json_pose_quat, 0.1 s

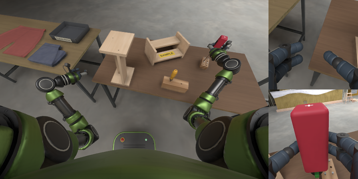R 710 -588 256, 87 -46 -14, -47 -88 -3, 35, tips 0 -26 144, 12 26 146, -12 26 146. L 549 368 172, 85 0 -52, 0 -100 0, 33, tips 0 26 145, 12 -25 147, -12 -24 146. Base. Head 0 60. Camera 100 -1 700, 50 0 -87, 0 -100 0
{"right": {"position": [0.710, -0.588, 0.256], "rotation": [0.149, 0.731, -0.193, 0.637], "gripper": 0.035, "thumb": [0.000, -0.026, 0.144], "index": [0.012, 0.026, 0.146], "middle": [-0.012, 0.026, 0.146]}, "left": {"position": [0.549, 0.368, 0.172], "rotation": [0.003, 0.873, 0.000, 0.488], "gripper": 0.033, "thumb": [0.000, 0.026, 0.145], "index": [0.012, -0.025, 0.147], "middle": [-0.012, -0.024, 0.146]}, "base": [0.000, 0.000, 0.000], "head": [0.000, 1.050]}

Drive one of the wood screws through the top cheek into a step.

{"right": {"position": [0.752, -0.630, 0.249], "rotation": [0.192, 0.722, -0.227, 0.625], "gripper": 0.020, "thumb": [0.000, 0.009, 0.128], "index": [0.012, -0.004, 0.134], "middle": [-0.012, -0.004, 0.134]}, "left": {"rotation": [0.004, 0.873, 0.000, 0.488], "gripper": 0.034, "index": [0.012, -0.025, 0.146], "middle": [-0.012, -0.025, 0.146]}, "head": [-0.002, 1.051]}
